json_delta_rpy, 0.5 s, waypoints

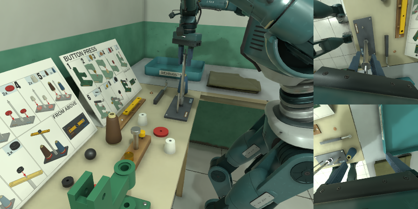R 420 -398 252, 0 0 -100, 0 -100 0, 110. L 365 -118 221, 0 0 -100, 92 -40 0, 30. Base. Camera 236 730 445, 25 -86 -45, -96 -29 3

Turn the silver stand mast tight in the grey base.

{"right": {"position": {"x": 0.0, "y": 0.0, "z": -0.1}}, "left": {"position": {"x": -0.1, "y": -0.1, "z": -0.2}, "rotation": {"roll": 0.1, "pitch": 0.1, "yaw": 62.4}}}
